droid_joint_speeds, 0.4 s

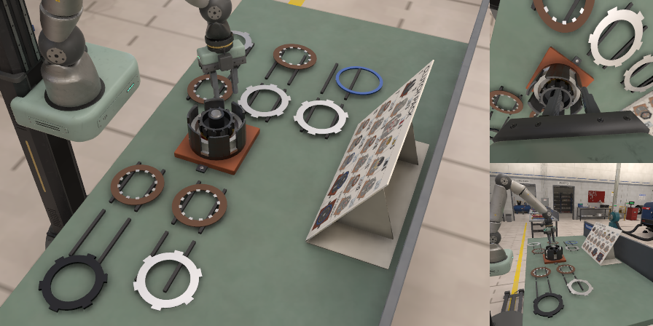R joints -19 13 -6 120 -13 41 71, 468 67 134, 14 -14 -98, 75 67 1, 38. Torso joints 520. Base. Camera 1010 -1057 1178, -28 63 -73, 92 39 -1

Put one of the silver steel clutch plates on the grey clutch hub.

[-0.13, 0.37, 0.14, -0.20, 0.37, -0.01, 0.36, 0.65, 0.000, 0.000, 0.000, 0.000]
